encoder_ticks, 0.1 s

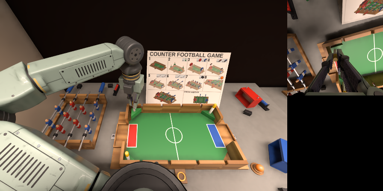R joints -74 109 76 125 66 90 -37, 590 45 133, -1 0 -100, -28 -96 0, 10. Torso joints 617. Base. Head 0 46. Camera 236 0 548, 69 0 -72, 0 -100 0
1205,3294,2908,3471,2797,3077,1623,10,617,0,0,2048,2048,2572

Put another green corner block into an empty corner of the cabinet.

1204,3288,2917,3467,2806,3074,1631,0,617,0,0,2048,2048,2571
